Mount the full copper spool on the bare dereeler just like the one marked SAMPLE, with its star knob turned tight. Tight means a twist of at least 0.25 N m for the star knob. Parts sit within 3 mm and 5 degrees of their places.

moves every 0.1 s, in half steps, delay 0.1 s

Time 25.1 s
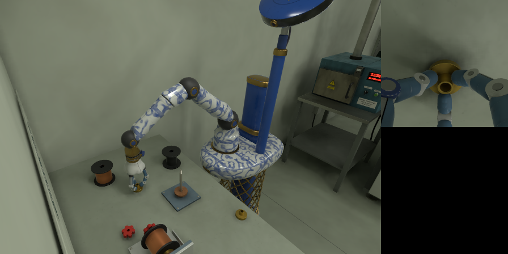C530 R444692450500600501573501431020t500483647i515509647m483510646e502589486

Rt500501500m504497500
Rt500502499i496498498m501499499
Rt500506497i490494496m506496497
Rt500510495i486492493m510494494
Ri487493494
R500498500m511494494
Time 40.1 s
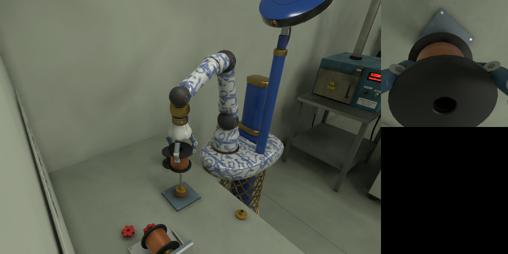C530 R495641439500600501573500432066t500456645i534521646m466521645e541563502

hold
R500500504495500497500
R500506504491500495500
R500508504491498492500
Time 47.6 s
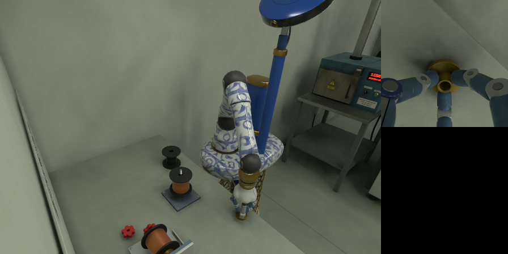C530 R558692412501600501573500432017t500483647i515509647m486508647e548576471

Rm510494494
hold
R500496500
R500488500
R500470500501500503500
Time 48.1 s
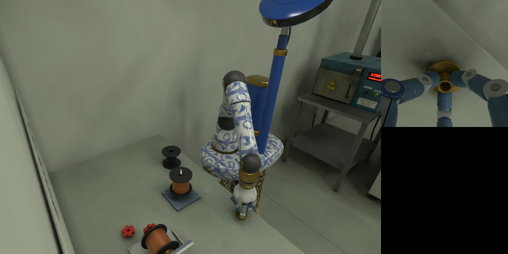C530 R558692412501600501573500432014t500485647i513508647m487507646e548576471

R499448502500498504500
R499448506503492515500
R496468516504484533500t500510495m511495494
R495488518507476548500t500511494i487491492m512494493
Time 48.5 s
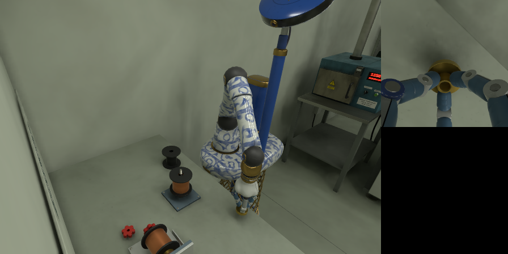C530 R557684413496600501575504433014t500485647i513508647m487507646e550573475

R494496522510474552500t500512494i485490491m514493492
R494500522511474553500t500512494i484490491
R494502522513476554500m514492492
R494504522516476553500
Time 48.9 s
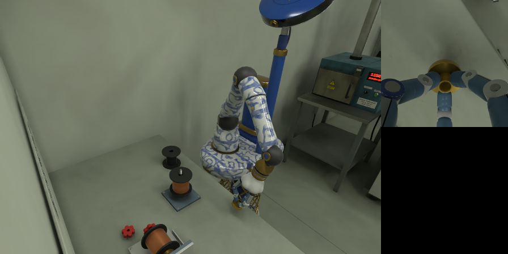C530 R555682417462592504578534448014t500486646i513508647m487508646e560574474

R494504522518478554500
R492504523520480553500
R492504523523480552500e566544466
R492506523523482552500
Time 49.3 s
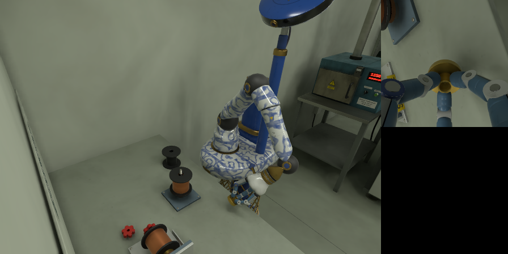C530 R552682422430571505566567467013t500486646i513508647m487507646e572580468

R492506523523484552500
R490508522526488552500
R490508522527490553500
R492518518524492543500i485489491m515493492
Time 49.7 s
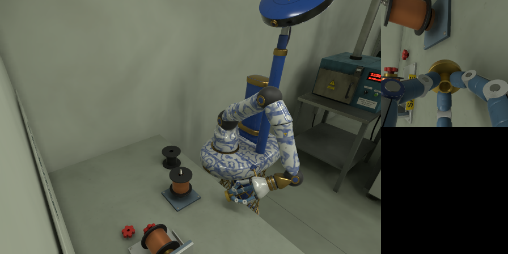C530 R549683426409540506539591487013t500486646i513509647m487507646e584591461

R495532513515496527500
R495532509508498514500
R497518505
hold
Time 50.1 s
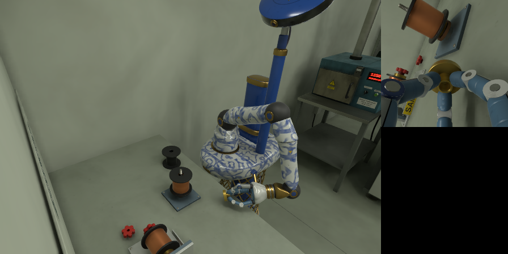C530 R548687429402519506519598500013t500486646i513508647m487508646e592604455

hold
hold
R500508500
R500516500498500499500
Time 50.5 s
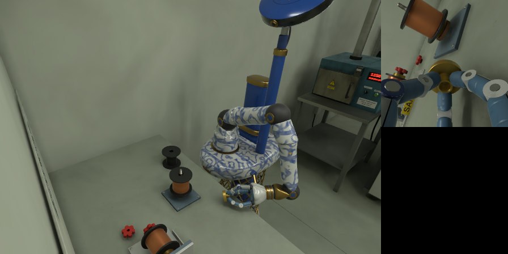C530 R548688429402518506518598500013t500486646i513508647m487508646e592604455

R500520500
R500518500499500497500
R500510500
hold
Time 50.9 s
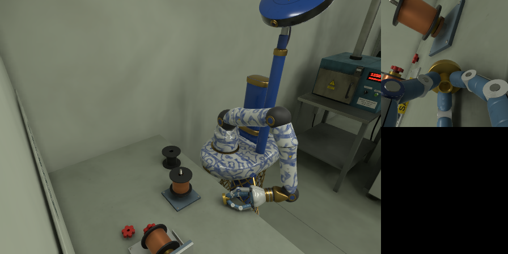C530 R548692429402519506519598500013t500486646i513508647m487508646e593607454

hold
Rt500495500i503502500m497502500
R499500502t500496499
Rt500496499i503502500
R500500500t500497499i503502499m497502499
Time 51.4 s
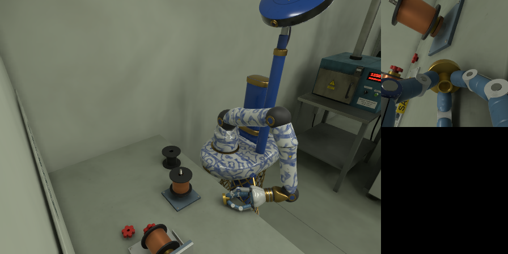C530 R548692429402519506519598500018t500483646i515509647m486508646e592607454

Rt500499500i503502499m497502499
Rt500501501i503502499m497502499
Ri505503500m496502500
Ri506503501m495503501
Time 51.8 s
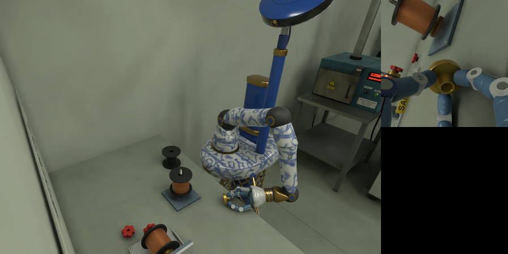C530 R548692429402519506519598500024t500481646i518511646m482510645e593607454

Ri506503501m495503501
Ri506503501m495503501
Ri506503501m495503500
Ri506504501m495503500
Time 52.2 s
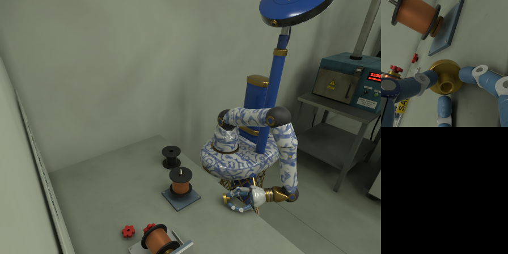C530 R548692429402519506519598500032t500482646i524515647m478513646e593607454

R502498501i510507501m492505500
R513486501i510507501m492506500
R525472501501500498500i509508500m491507500
R521454500501500489500i508506499m490506500
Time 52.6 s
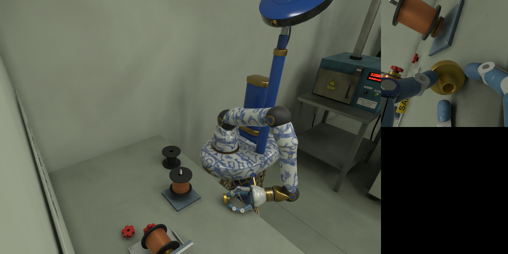C530 R549691429402520506520598500044t500482646i533519648m470517646e593606454

R507444500500500477500t500499500i503501499m494503501
R493458500500500461500i500499499m497501501
R482480499500502447500i498498499
R478492499501502443500
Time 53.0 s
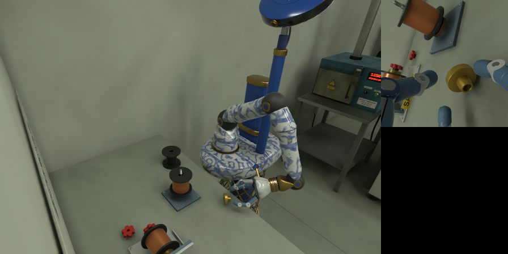C530 R551682429407536505536593500056t500482646i539523647m462522646e586592461

R478494499501500443500i499499500
R479494500499500442500i500499500
R478494499500500440500
R477496500500500440500
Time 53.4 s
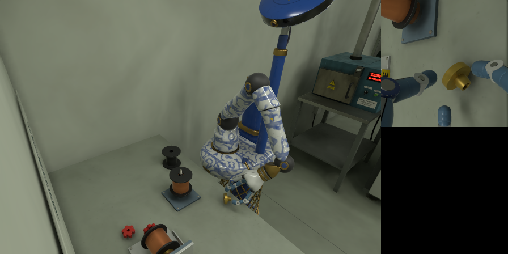C530 R548682429429570505570571500054t500481646i537522647m462522647e569577472

R477500500500500440500
R477500500498500439500
R477500500497498441500
R478502501497498441500
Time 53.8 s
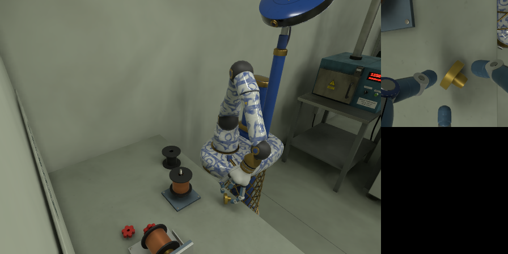C530 R544683430460591505592540500054t500481646i537522647m462522647e554569483

R479504500498498439500
R480506498498500439500
R481506501498500443500e434516499
R486506501497498452500e443516495
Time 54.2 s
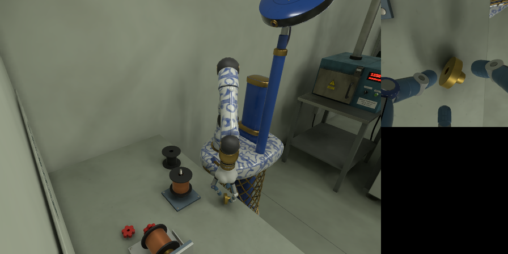C530 R541684429506600503600494501054t500481646i537521647m462522647e541568487

R493504500497498466500
R497502501499500481500
hold
hold
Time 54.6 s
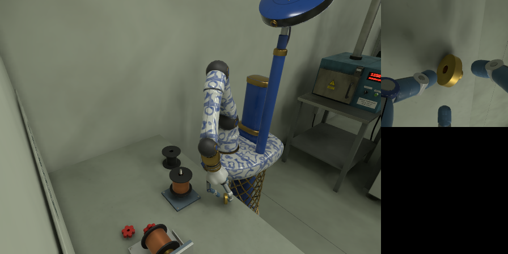C530 R540685429530595501595470502054t500481646i537521647m462522647e532571487

R500500500
R499502502
R498514503500504500500
R497526505500506500500
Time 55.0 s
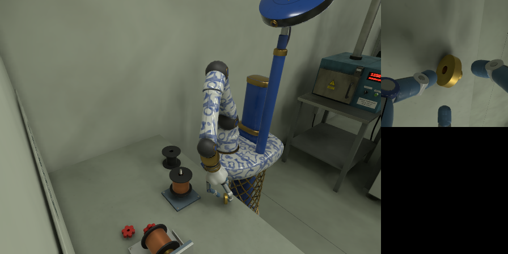C530 R540685430531595502595469502054t500481646i537521647m462522647e532571486

R497530505
R498530503500502500500
R499528502500502500500
R500524500
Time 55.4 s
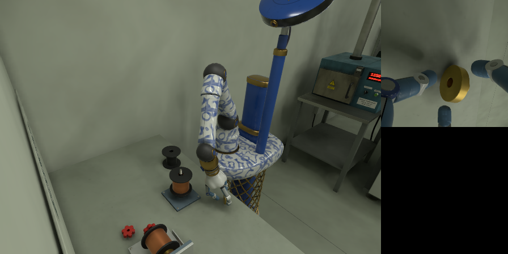C530 R539691430531595501595469499054t500481646i537521647m462522647e529573484

R500514500
hold
hold
hold
Ri493496501m507496501
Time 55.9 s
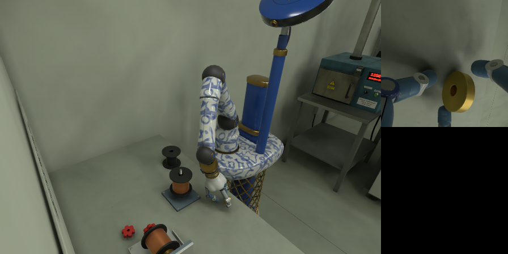C530 R539694430531595501595469499054t500481646i537521647m462522647e528574482

hold
Ri493496501m507496501
Ri492496500m508495500
Ri492495500m508495500
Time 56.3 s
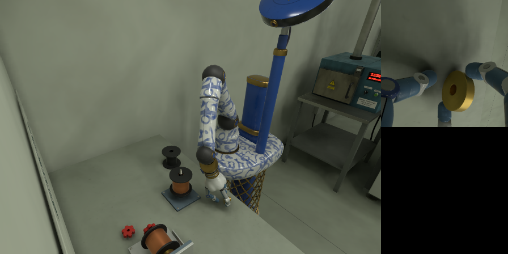C530 R539694430531595501595469499044t500481646i531518648m469518648e528574482

Ri492495500m509495500
Ri491496499m509495499
Ri489496498m510496498
hold
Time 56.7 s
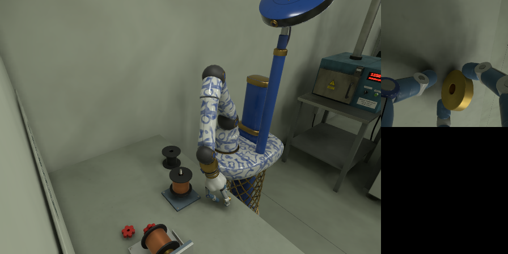C530 R539694430531595501595469499040t500481646i529515649m471515649e528574482

Ri490497498
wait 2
R500494500
R500482500
R500462500
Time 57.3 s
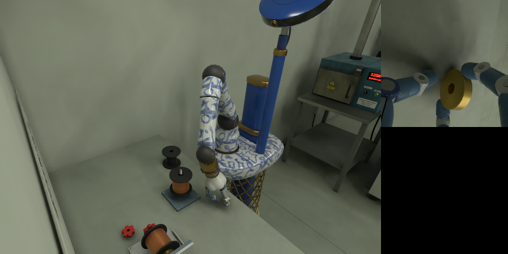C530 R539693430531595501595469499039t500481646i528514649m470514649e528574483

R497442501501500503500
R490438501501500514500
R484444500503500527500
R479454500503500534500
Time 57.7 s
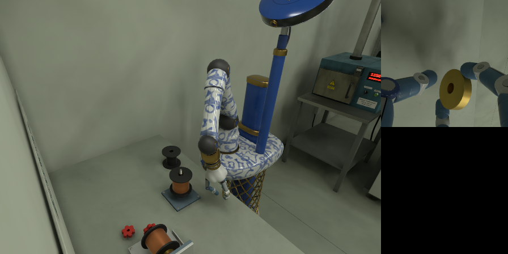C530 R538684431527596501596473499039t500481646i528513649m470514649e534569488

R477464500502500536500
R477468500501500538500
R478468501503500539500
R479468500503500539500
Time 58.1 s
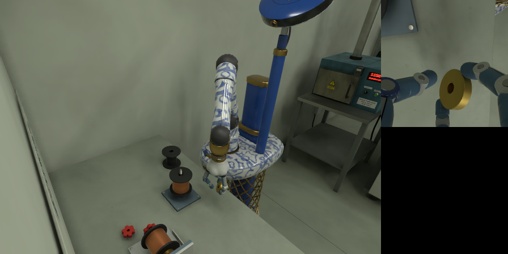C530 R533675431502600502600498498039t500481646i528514649m470514649e543565493

R479470500501500538500
R479470500501500538500
R480470502503502539500
R481472501501502538500
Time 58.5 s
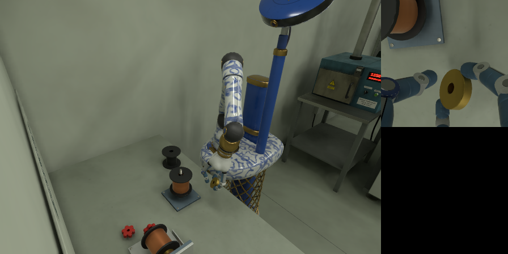C530 R527669431475597503597525498039t500481646i528514649m470514649e548564495

R479472500500500539500
R479472500501500538500
R481472501501500538500
R481474501501500538500
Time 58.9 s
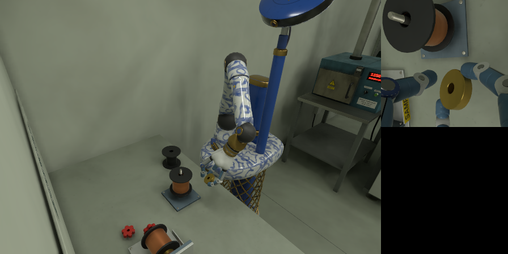C530 R522662431447585504585553498039t500481646i528514649m471514649e552564495

R481474501503500539500
R481474501503500539500
R481476501501500538500
R482476503501500538500
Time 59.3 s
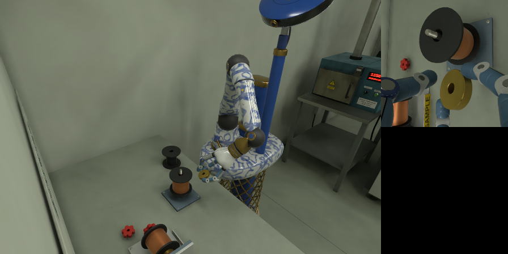C530 R517656431426567505567574499039t500481646i528514649m471514649e554565491

R480476502501500538500
R481476501500500539500
R481478501500500537500
R485482503500500532500
